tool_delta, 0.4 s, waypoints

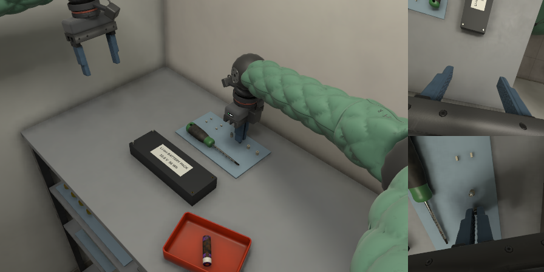R 127 668 748, 0 100 0, 70 0 71, 6. L -237 470 778, 15 98 -14, -69 0 -72, 74. Base. Camera 698, 2 67 74, 100 -4 0

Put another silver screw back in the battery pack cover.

R498493473500500500494 L500500500 B500500500
